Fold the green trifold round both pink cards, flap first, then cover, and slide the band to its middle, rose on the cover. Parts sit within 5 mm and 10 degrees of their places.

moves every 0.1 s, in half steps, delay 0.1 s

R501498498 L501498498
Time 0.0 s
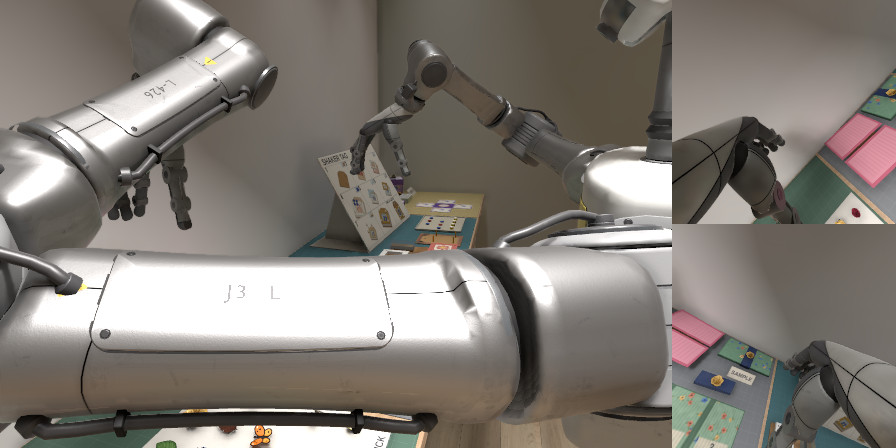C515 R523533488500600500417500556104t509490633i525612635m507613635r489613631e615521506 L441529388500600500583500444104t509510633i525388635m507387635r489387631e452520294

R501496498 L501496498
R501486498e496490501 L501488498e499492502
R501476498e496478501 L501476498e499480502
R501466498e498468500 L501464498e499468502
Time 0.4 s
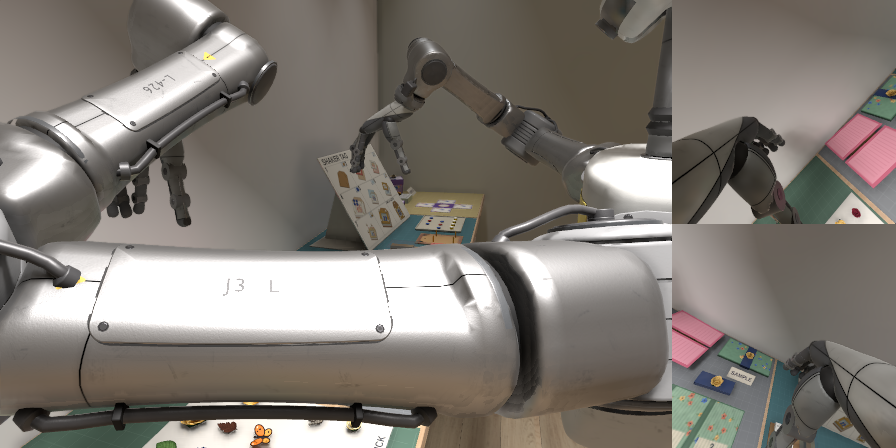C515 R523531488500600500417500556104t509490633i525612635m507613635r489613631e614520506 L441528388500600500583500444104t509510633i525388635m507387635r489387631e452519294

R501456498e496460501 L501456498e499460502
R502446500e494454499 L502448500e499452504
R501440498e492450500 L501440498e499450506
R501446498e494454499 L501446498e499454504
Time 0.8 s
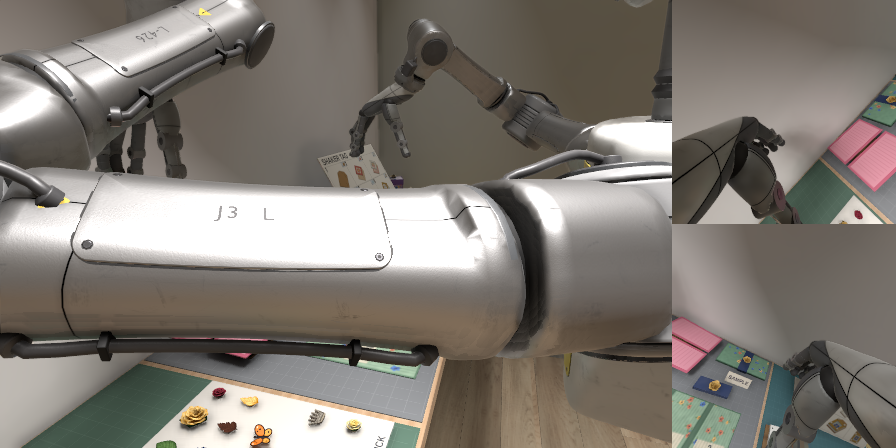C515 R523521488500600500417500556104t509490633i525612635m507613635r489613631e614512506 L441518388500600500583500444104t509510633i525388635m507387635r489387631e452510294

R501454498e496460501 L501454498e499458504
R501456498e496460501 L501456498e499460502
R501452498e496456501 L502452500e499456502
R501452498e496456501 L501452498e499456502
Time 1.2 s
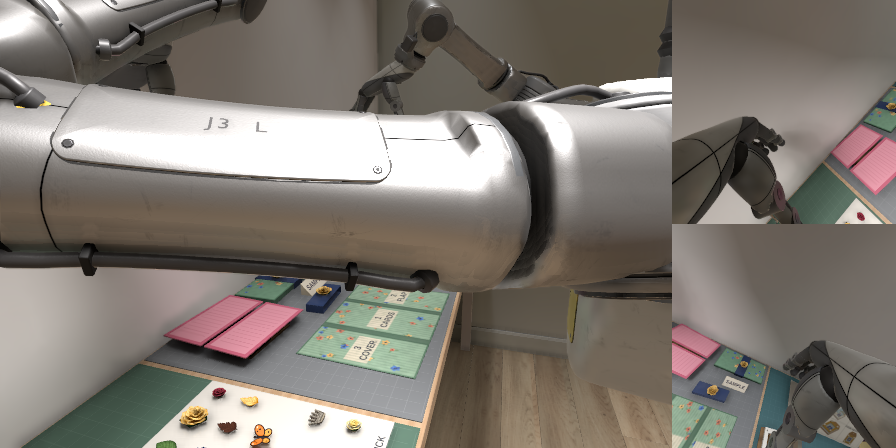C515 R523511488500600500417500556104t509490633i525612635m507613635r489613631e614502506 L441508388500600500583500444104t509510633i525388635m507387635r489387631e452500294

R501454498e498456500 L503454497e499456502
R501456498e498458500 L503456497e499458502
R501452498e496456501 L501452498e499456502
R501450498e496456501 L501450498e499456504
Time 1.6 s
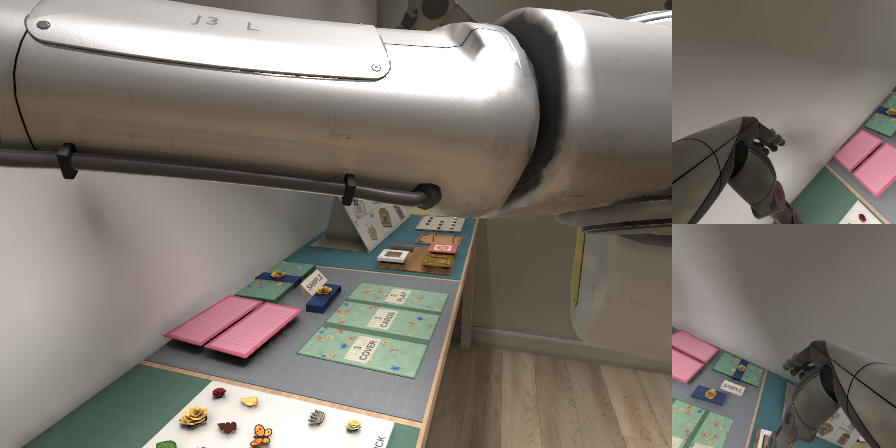C515 R523501488500600500417500556104t509490633i525612635m507613635r489613631e614492506 L441498388500600500583500444104t509510633i525388635m507387635r489387631e452490294

R501450498e496456501 L501452498e499456504
R501452498e496456501 L501454498e499456502
R501454498e496458501 L501454498e499456502
R503454497e498458500 L501454498e499456502
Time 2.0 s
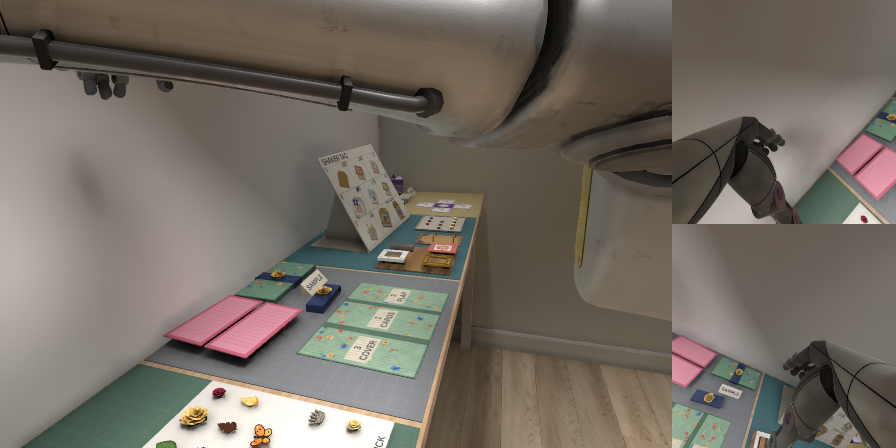C515 R523491488500600500417500556104t509490633i525612635m507613635r489613631e614482506 L441488388500600500583500444104t509510633i525388635m507387635r489387631e452480294

R503458497e498460500 L501458498e499460502
R502468500e500464500 L501466498e498466500
R501478498e498476500 L501478498e499480502
R501488498 Le499492504
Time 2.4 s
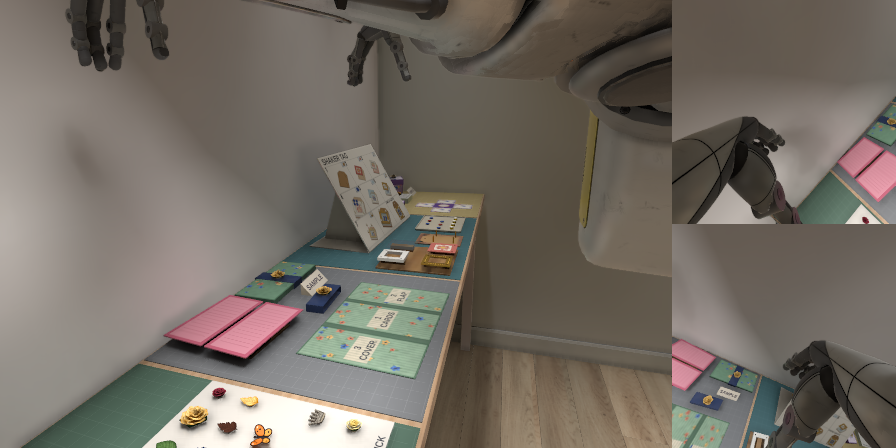C515 R523484488500600500417500556104t509490633i525612635m507613635r489613631e615473506 L441480388500600500583500444104t509510633i525388635m507387635r489387631e452471294

hold
hold
hold
hold
R501498498
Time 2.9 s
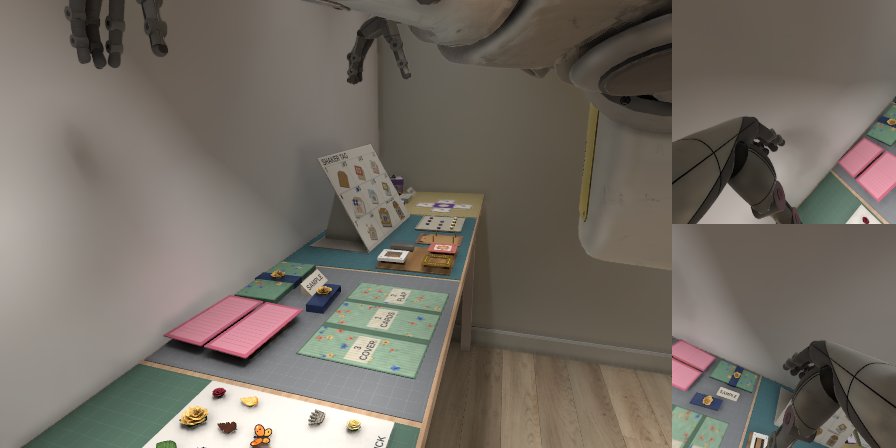C515 R523483488500600500417500556104t509490633i525612635m507613635r489613631e615471506 L441480388500600500583500444104t509510633i525388635m507387635r489387631e452470294

R497500495499500502500
R488504493495500505500
R476508487492500510500
R465512482489500515500e486514501
R455516476484502518500e490516502
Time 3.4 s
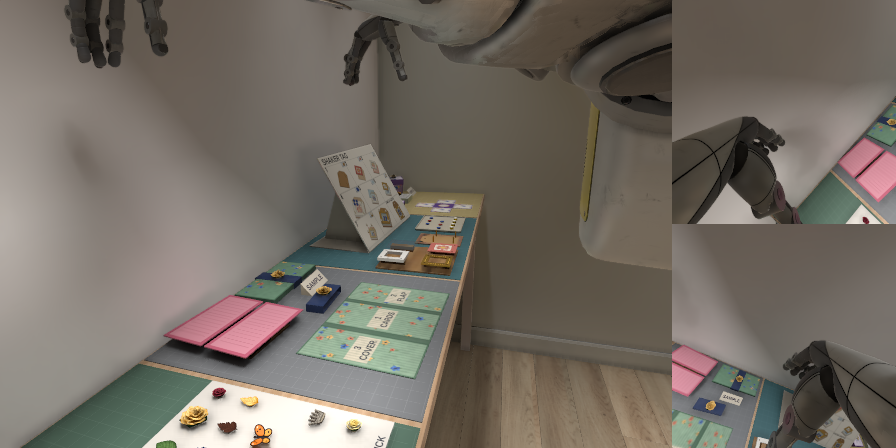C515 R520484487496600496417499556104t509490633i525612635m507613635r489613631e614473506 L441480388500600500583500444104t509510633i525388635m507387635r489387631e452470294

R448518469479502523500e484524502
R440520463473502527500e482530502
R435520458468502530500e482538502
R431518450461502534500e482546502
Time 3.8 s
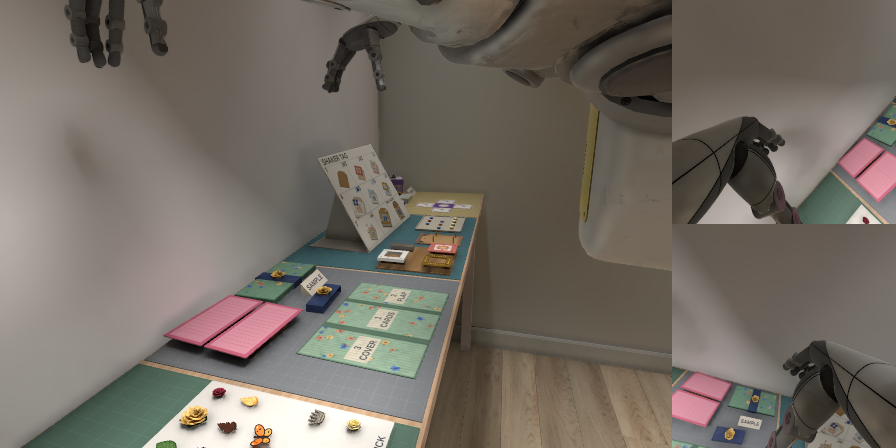C515 R508488480481597482418495557104t509490633i525612635m507613635r489613631e611477507 L441479388500600500583500444104t509510633i525388635m507387635r489387631e452470294

R430516445455502535500e482546500
R430512438447502537500e481550498
R434508435441504538500e483560498
R439500434433504540500e482562494
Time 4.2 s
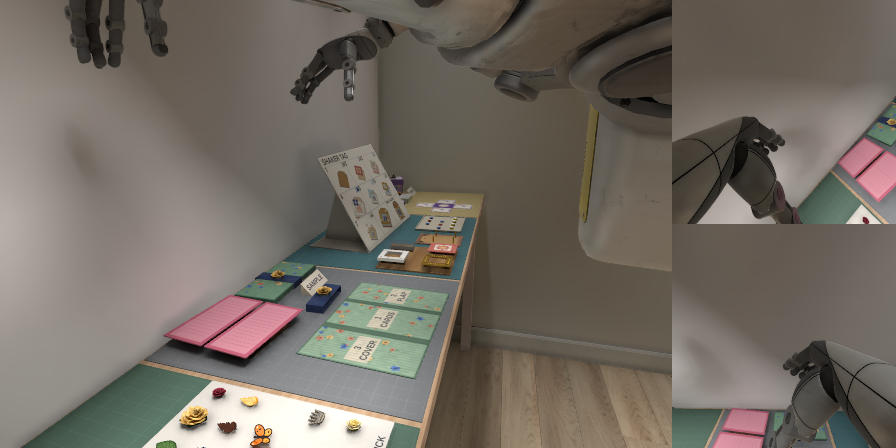C515 R492491468460579454420495560104t509490633i525612635m507613635r489613631e608486507 L441480388500600500583500444104t509510633i525388635m507387635r489387631e452470294

R448494436427504540500e486566493
R458486442420502537500e488570491
R468482450414500537500e487576487
R478476460410500537500e486576483
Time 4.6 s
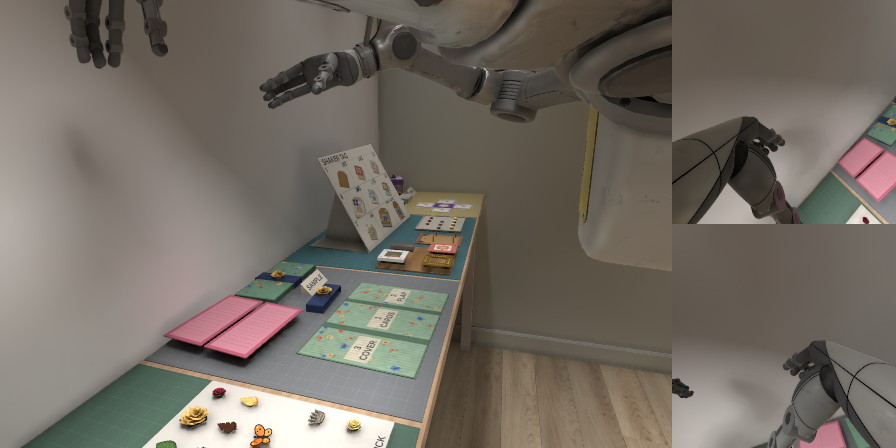C515 R479488453443533425422506562104t509490633i525612635m507613635r489613631e605499506 L441480388500600500583500444104t509510633i525388635m507387635r489387631e452470294

R492476473406498536500e489580480
R507476486402496537500e492582475
R521480503400494538500e496582472
R535484517398492538500e497580468
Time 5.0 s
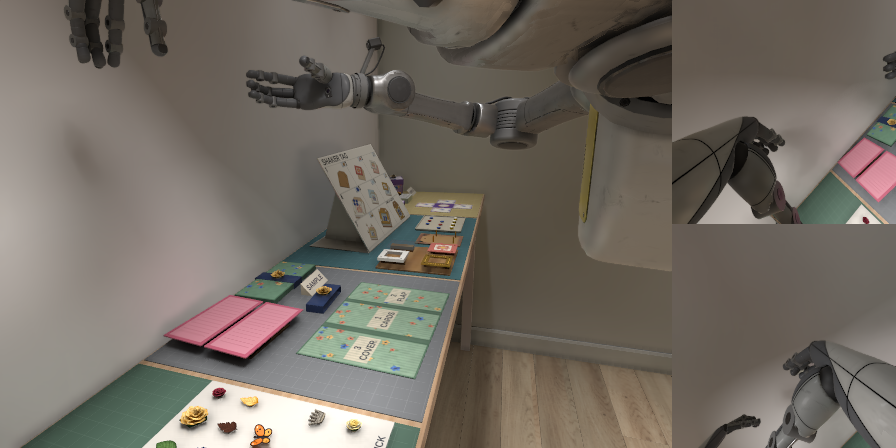C515 R477481448444465425417524550104t509490633i525612635m507613635r489613631e603514502 L441480388500600500583500444104t509510633i525388635m507387635r489387631e452470294

R544486531385484537500e492578465
R540478550354472534500e476578458
R525490572324458531500e455580449
R504526587312452530500e446576443
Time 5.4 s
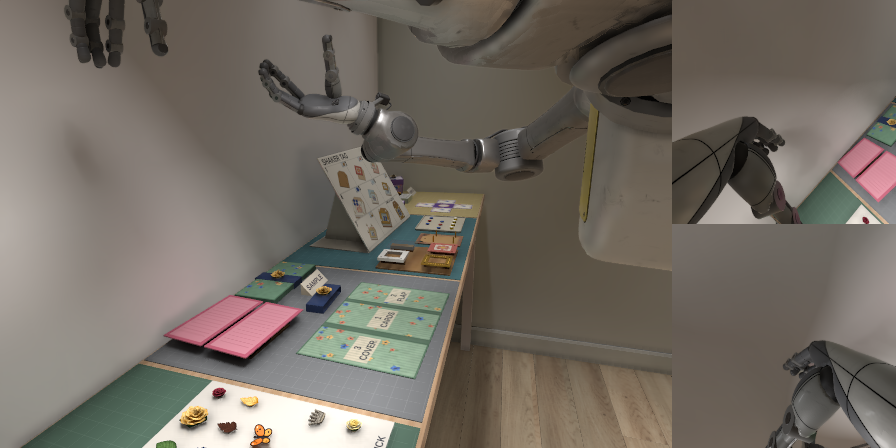C515 R485474457466408479406531513104t509490633i525612635m506613635r489613631e602531494 L441480388500600500583500444104t509510633i525388635m507387635r489387631e452470294

R487576585314458529500e447572439
R478622563320468528500e448568434
R474656531327478524500e450562434
R473672492340488519500e452554433
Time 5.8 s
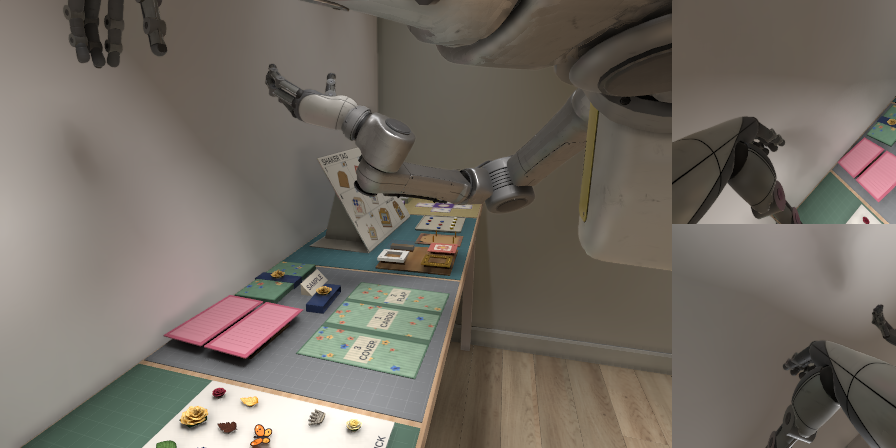C515 R483490479473449582408489463104t509490633i525612635m506613635r489613631e592545482 L441480387500600500583500444104t509510633i525388635m507387635r489387631e452470294

R475668456355496511500e454544437
R479658427367502504500e457536440
R486640407382506497500e460530444
R496622394397508491500e465526447
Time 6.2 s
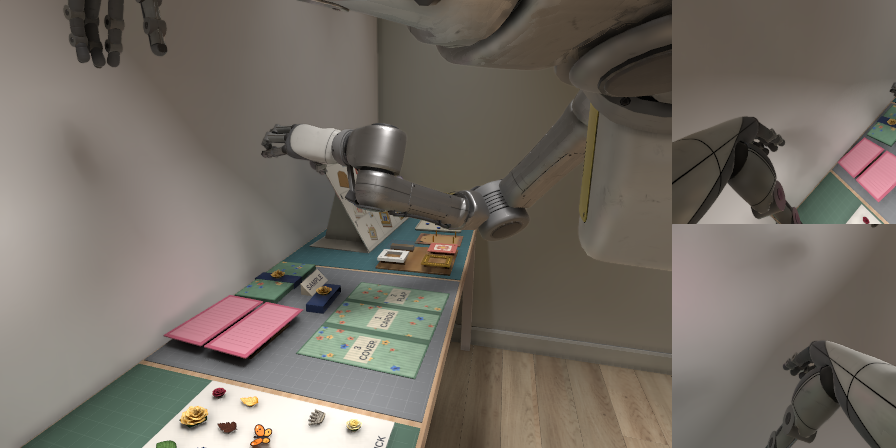C515 R478529472470545584412453493104t509490633i525612635m506613635r489613631e583555469 L441480387500600500583500444104t509510633i525388635m507387635r489387631e452470294

R507602388411510488500e468522452
R513586390423512485500e471518455
R519568397436512482500e474514461
R523552406446510482500e477510464
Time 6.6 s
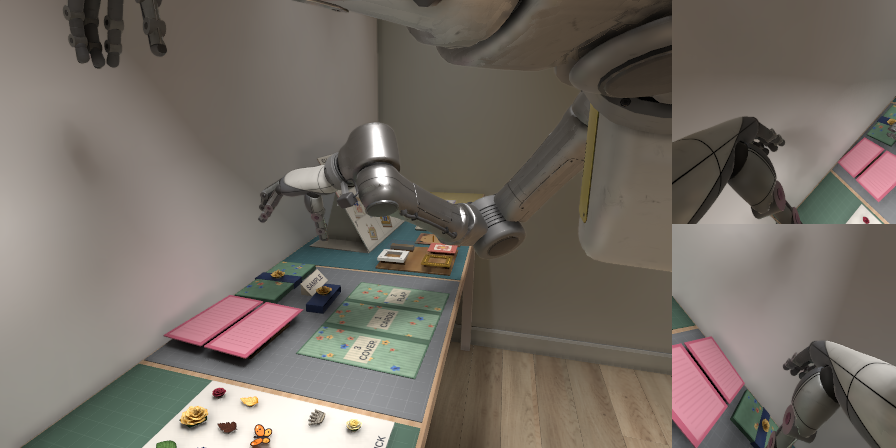C515 R478555447481590539410468528104t509490633i525612635m506613635r489613631e577560459 L441480387500600500583500444104t509510633i525388635m507387635r489387631e452470294

R522540419457510481500e481508470
R521530433465508483500e484504475
R519520448474506487500e488504482
R516512463483504490500e491502486
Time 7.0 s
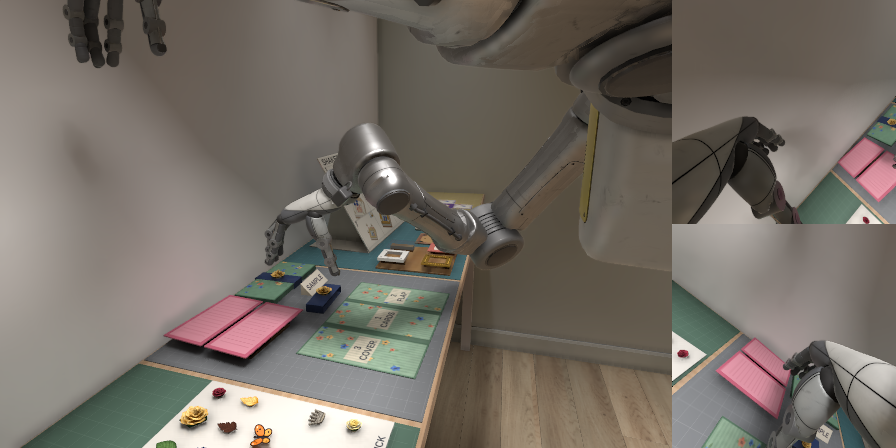C515 R483565428495600508410492542104t509490633i525612635m506613635r489613631e573563452 L441480387500600500583500444104t509510633i525388635m507387635r489387631e452470294

R510506481490502494500e494500491
R504500493e497498497
Re498500500 L504498501
hold
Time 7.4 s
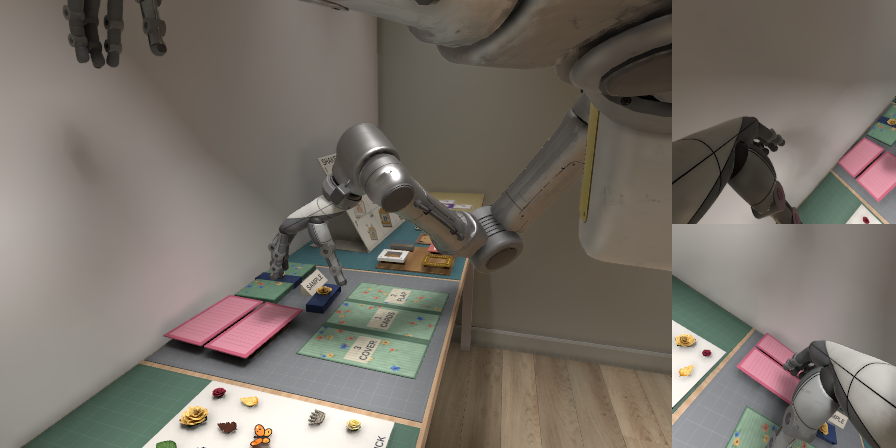C515 R485567422500600500410500544104t509490633i525612635m506613635r489613631e572563450 L441480387500600500583500444104t509510633i525388635m507387635r489387631e452470294

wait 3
R504498501
R506496501
hold
hold
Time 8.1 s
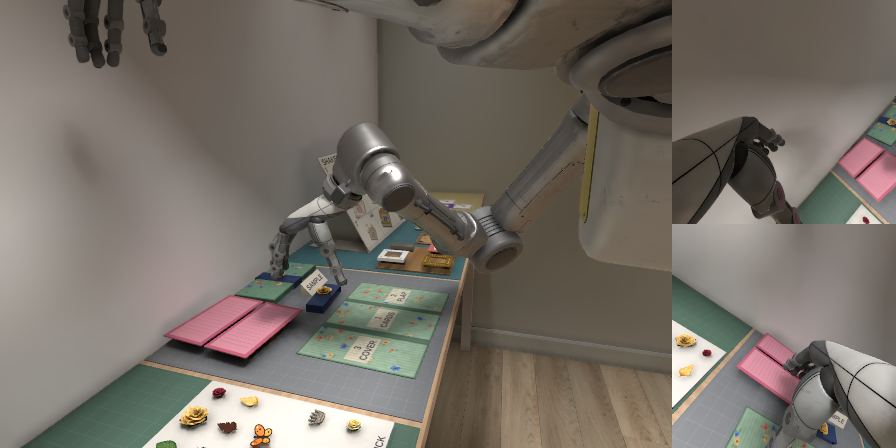C515 R486567422500600500410500544104t509490633i525612635m506613635r489613631e573563450 L441480387500600500583500444104t509510633i525388635m507387635r489387631e452470294

hold
R493504506t500503501i500497501m500497500r500497500
R480512511t500505501m500498500r500496500
R459526520t500518504i500491503m500495501
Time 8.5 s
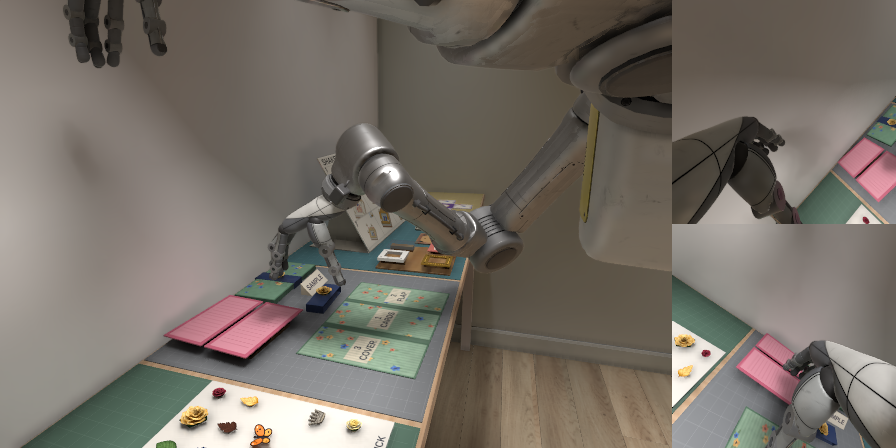C515 R484568423500600500410500544103t509492634i525611635m506611635r489611631e572563450 L441480387500600500583500444104t509510633i525388635m507387635r489387631e452470294

R440538526t500501500i500499500m500498500
R427546531t499506501i500499500m500498500
R422550535t499517501i499493502m500495500
R430554533t499494498i500502499m500501500e472476511
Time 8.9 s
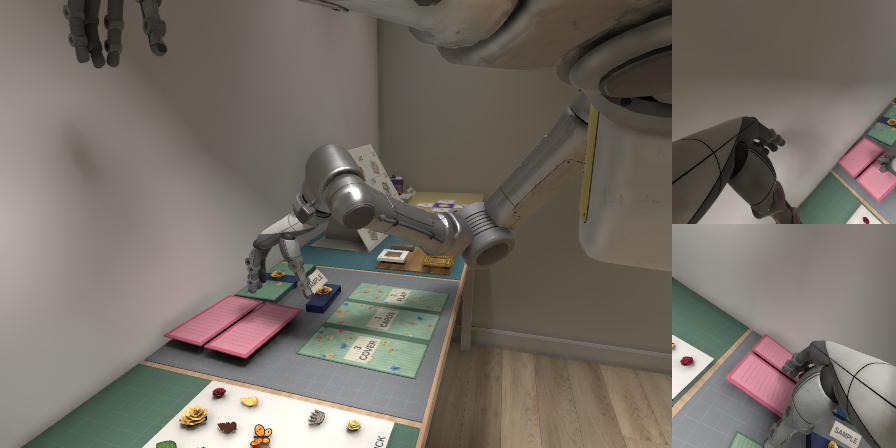C515 R471576428501600500410501544090t510501636i525607636m506608636r489609631e569561450 L441480387500600500583500444104t509510633i525388635m507387635r489387631e452470294

R443556528t498495499i500500499m500499500e475470526
R465546518t498486497i501506498m500503500e484478520
R484530510i500503499
R497514503
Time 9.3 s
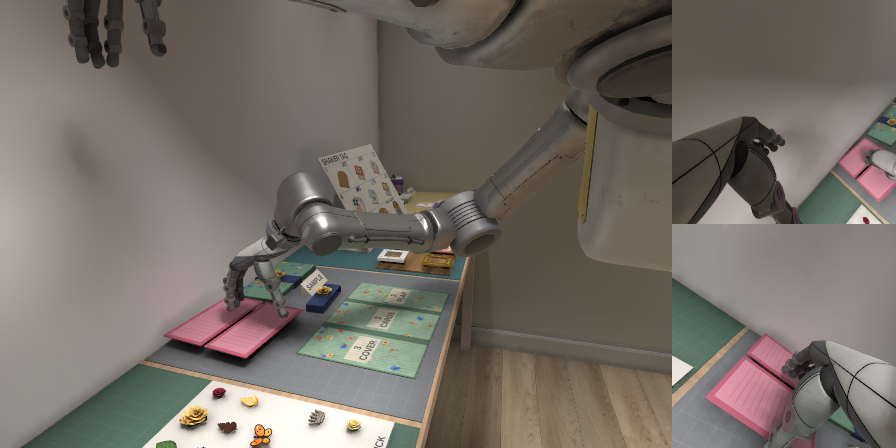C515 R460587433501600500410501544095t510496635i525607636m506608636r489609631e564556453 L441480387500600500583500444104t509510633i525388635m507387635r489387631e452470294

R502504500
hold
hold
R502510501
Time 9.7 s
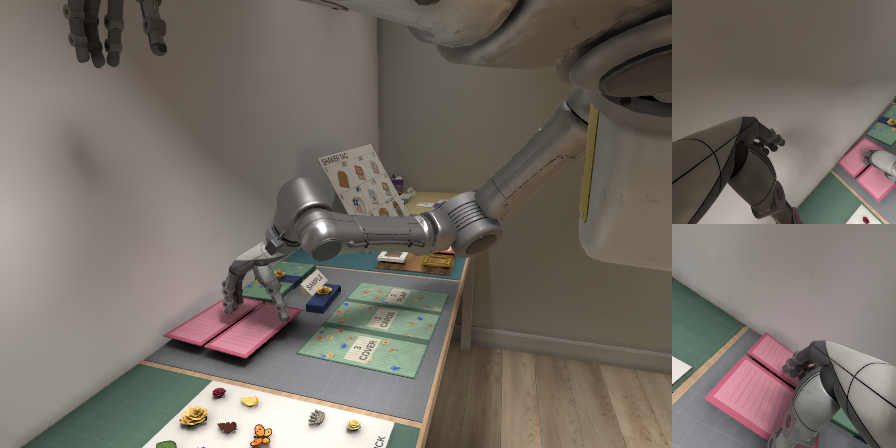C515 R459588433500600500410500544099t509494634i525608635m506609636r489609631e564556453 L441480387500600500583500444104t509510633i525388635m507387635r489387631e452470294

R502520501
R502526501
R504524499
R508516498
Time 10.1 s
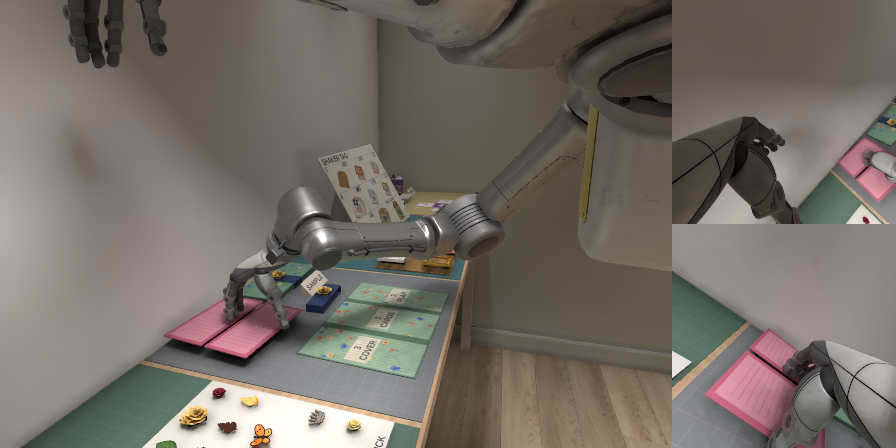C515 R459593434500600500410500544099t509494634i525608635m506609636r489609631e565557452 L441480387500600500583500444104t509510633i525388635m507387635r489387631e452470294

R513508495498502500500
R513502495
R509500496500500500500
R502502500
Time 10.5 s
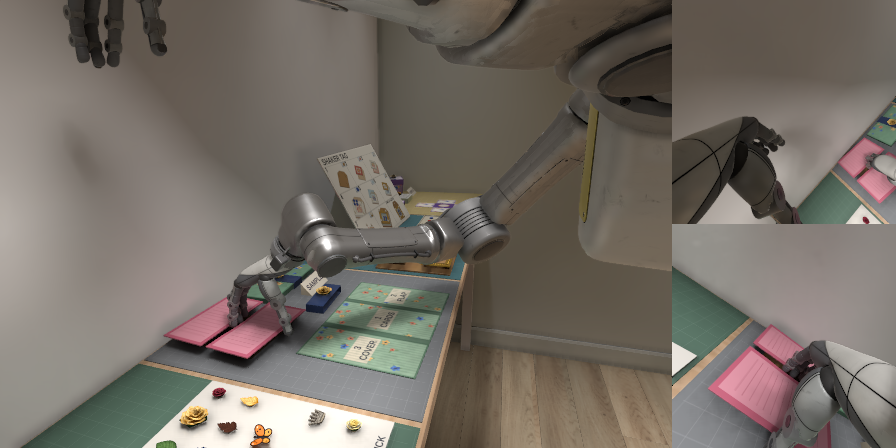C515 R461595433500600499410500545099t509494634i525608635m506609636r489609631e567559451 L441480387500600500583500444104t509510633i525388635m507387635r489387631e452470294

R497504503
R497506505
R499506504
R500504502
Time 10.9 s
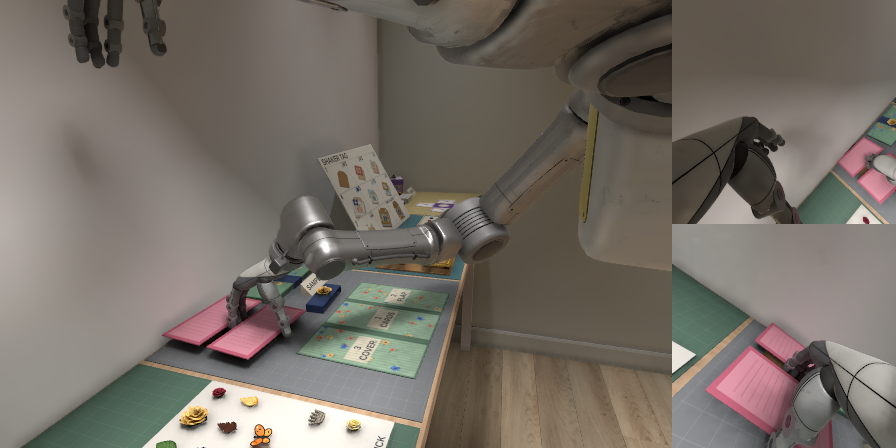C515 R460597433500600500410500544099t509494634i525608635m506609636r489609631e566559451 L441480387500600500583500444104t509510633i525388635m507387635r489387631e452470294

hold
hold
Rt500502500i500498500m500499500r500498500
Rt501505500i500494500m500496499r500495500
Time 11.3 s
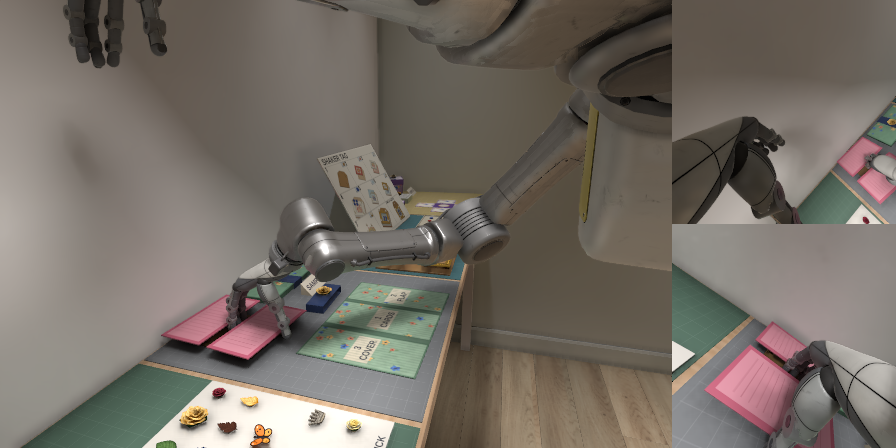C515 R460597433500600500410500544098t509494634i525608635m506609636r489609631e566559451 L441480387500600500583500444104t509510633i525388635m507387635r489387631e452470294

Rr500495500
Rt501504500m500495500r500496500
R504496499t500501500i500500501m500501500r500495500
R504484499
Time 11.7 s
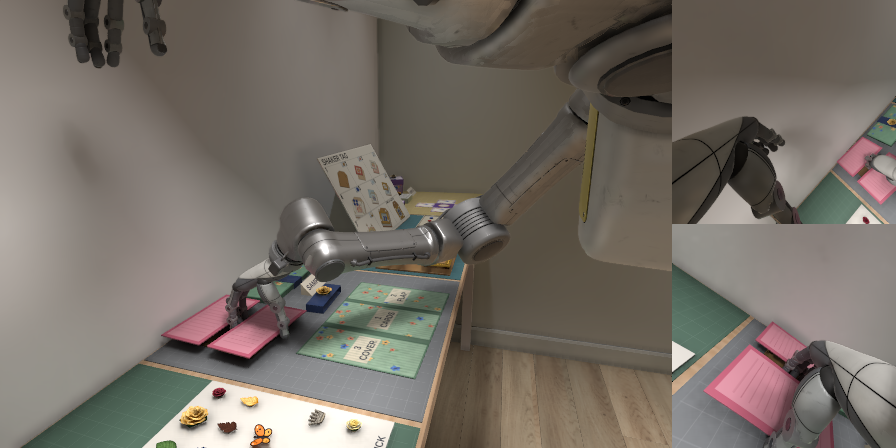C515 R460597433500600500410500544089t510498634i525604635m506604635r489604631e566559451 L441480387500600500583500444104t509510633i525388635m507387635r489387631e452470294

R504472501500498500500m500502500r500499500 L504500501t500498500i500502500m500502500r500502500
R515464505500490500500r500499500 L504508507i500501500m500501500
R529464508500480500500e520488541 L504520516t500498501i500501501m500502500r500502500
R542476513500472500500i500499499e535488551 L504542528500498500500t500500501
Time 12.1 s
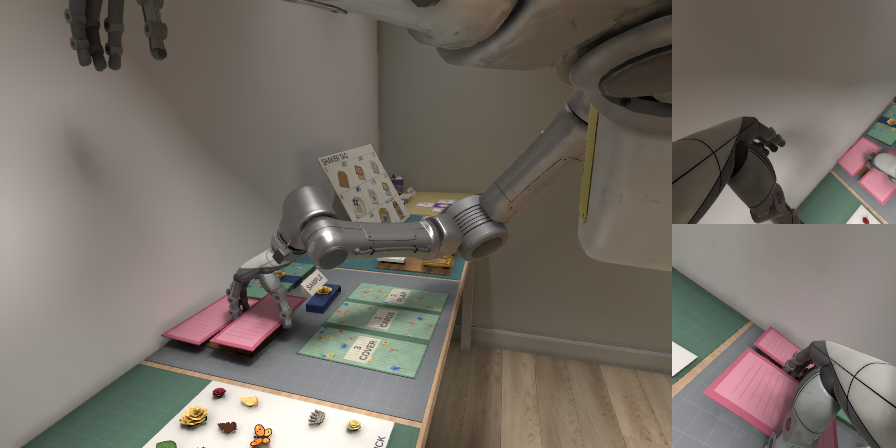C515 R462591433500600500408500540092t510497633i525604636m506606635r489603631e567558453 L441481388500600500583500444103t509508633i525389635m507389635r489389631e452470294

R548488513500466500500 L503562538
R553496514498462499500 L503578547500496500500
R553498514498462499500 L502586551i500498499
R553498514498462500500 L502588553500496502500t500502500
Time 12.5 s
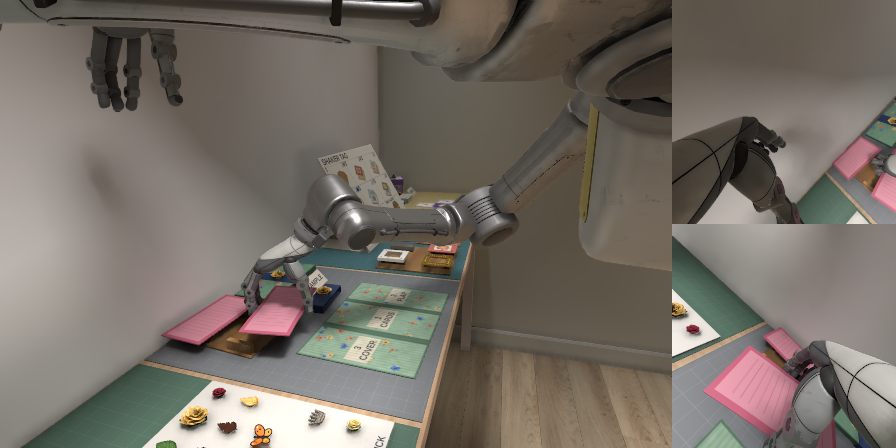C515 R472589436500600500401500515091t510497633i525603635m506606635r489602631e576556464 L441495397501600500584499446102t509508633i525391636m507390635r489389631e450477300

R554498512500462500500 L502588553500496502500i500498499
R554496512500462500500 L502588551500496502500t500501500
R552498512498462500500 L502588551t500499500i500497499
R553498514498462499500 L502590551502496500500i500497499e504550544
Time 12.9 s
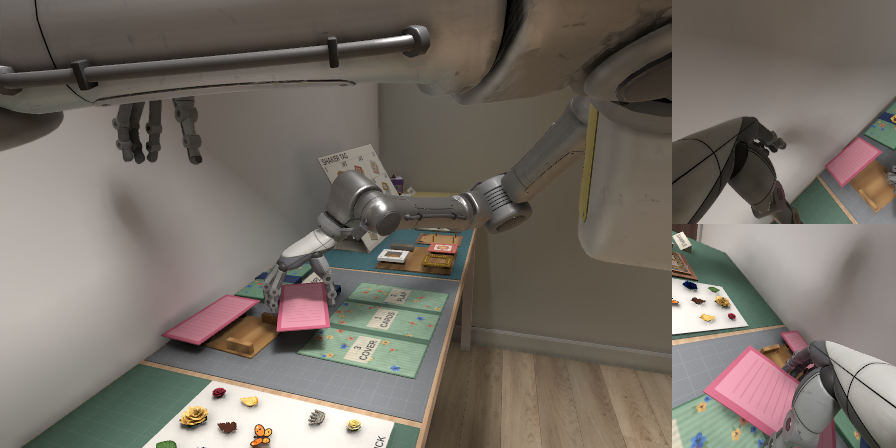C515 R482589439499600500401499488091t510497633i525603635m506606635r489602631e587552475 L440515408500600499586500448101t509509633i524394637m507390635r489389631e449489309

R553498514500462498500 L502588551502496500500
R551498515500462500500 L500588551500496502500
R550498513498462500500 L500588551500496502500
R552498512498462499500 L502588551
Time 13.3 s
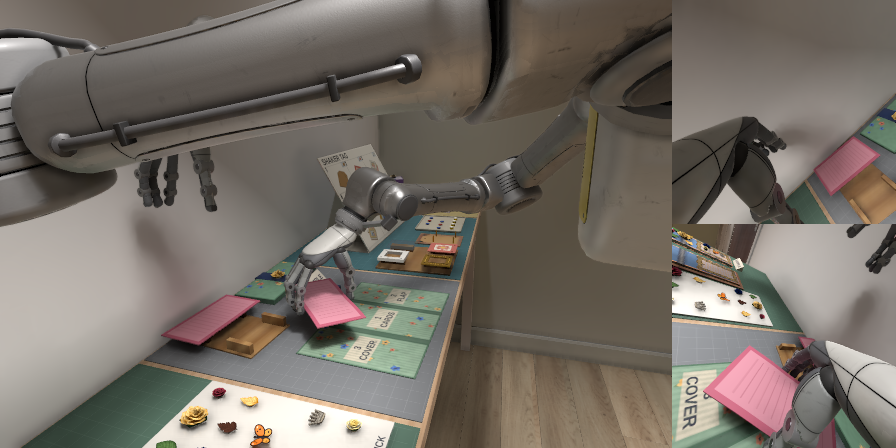C515 R492588442499600500407500464091t510497633i525603635m506606635r489602631e596544485 L440531418500600499587499450100t509508633i524395637m507390635r489389631e451500318

R552496512500462498500 L502588551502496501500
R552496512500462498500 L500590551e521548546
R550498513500462500500 L499590549502496500500e522542550
R550498513498462500500 L499588549
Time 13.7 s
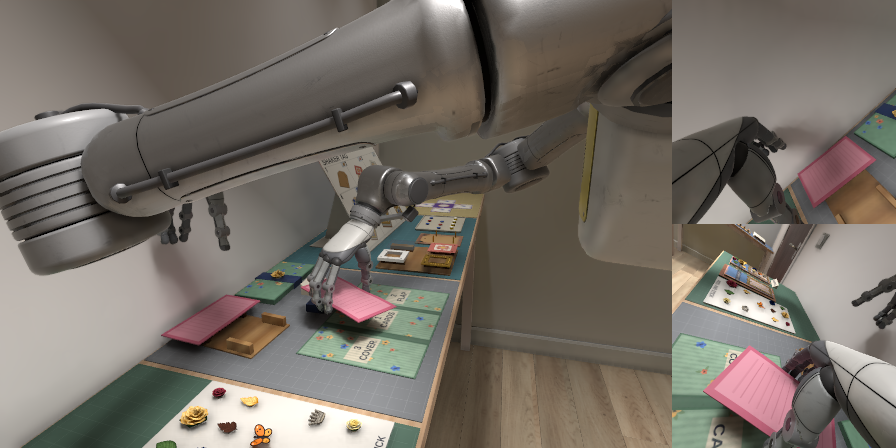C515 R504588445500600500423500437091t510497633i525603635m506606635r489602631e603534493 L440553431500600499588500453100t509508633i524395637m507390635r489389631e454511328

R552498512498462499500 L499588549502496501500
R552496512500462498500 L498588552502496501500
R550500511500462498500 L497586550500496502500
R547512509500464498500 L495582540e533532552
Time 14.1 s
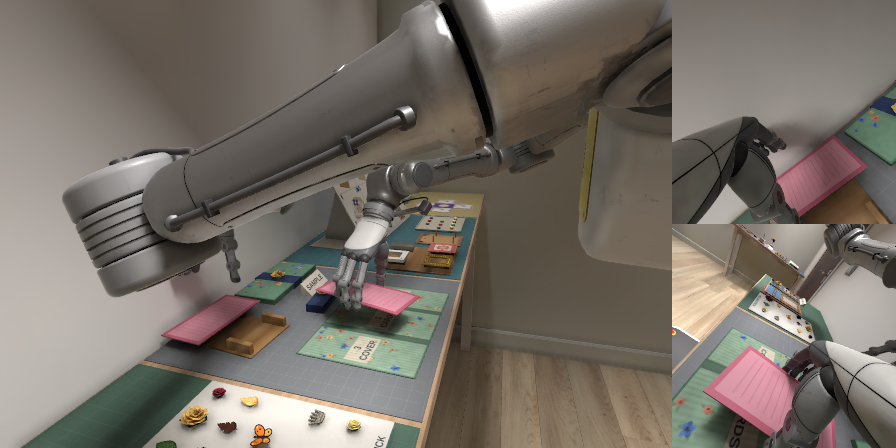C515 R514588448499600500443499418091t510497633i525603635m506606635r489602631e608524498 L439573442500600499589499455100t509508633i524395637m507390635r489389631e460520339

R543524508500468498500 L492574529502498501500e529528538
R528530506500480498500 L490554517e522522526
R511528502500492500500 L491532506
R503516497 L494512499
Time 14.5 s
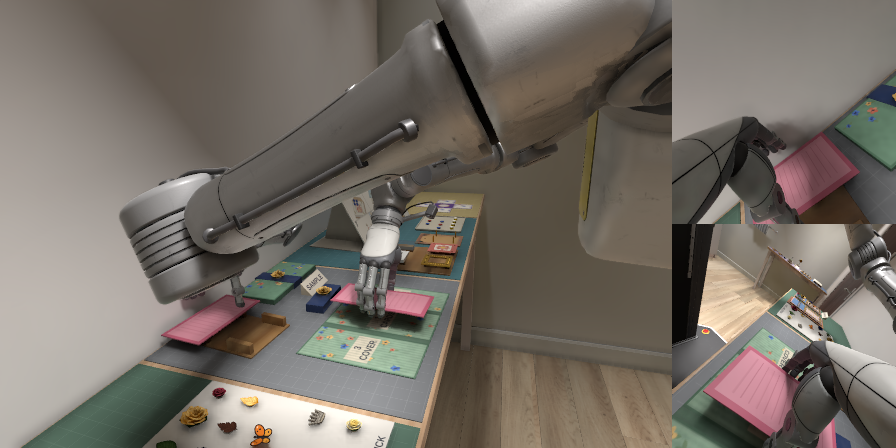C515 R522593450500600499460499408091t510497633i525603635m506606635r489602631e610522499 L438587448500600500590500456099t509508633i524395637m506391636r489389631e466526347

hold
R500500498 Lm500497499
hold
hold
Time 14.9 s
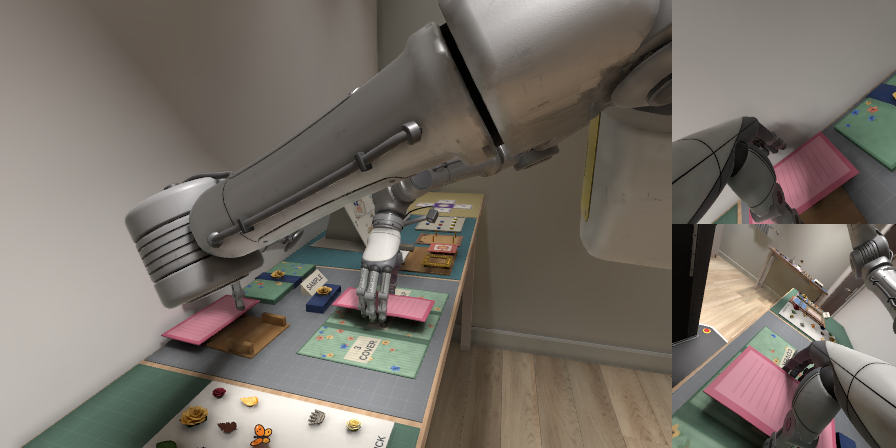C515 R522595450500600499460499408091t510497633i525603635m506606635r489602631e610523499 L438588448499600500590501456099t509508633i524395637m507392636r489389631e467527347

Lm500496499
R497498497
hold
R497498497 Lm500496499
hold
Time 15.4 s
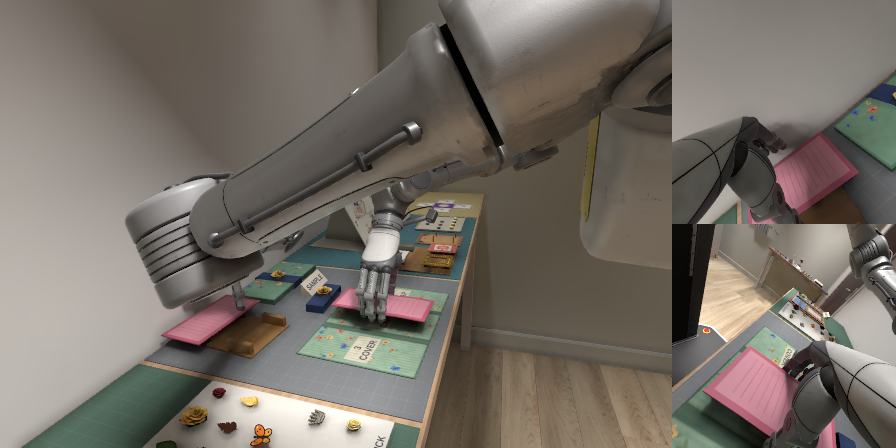C515 R522595449500600499460499408091t510497633i525603635m506606635r489602631e610523499 L438588448498600501590502456099t509508633i524395637m507391636r489389631e467528347

hold
Lm500495499
R500504498502498500500 L495502497500496500500
R501516498 L497506497503492505500
R501522498500498500500 L499510496504492509500
R501520498500498500500 L499508496504494507500m499496499
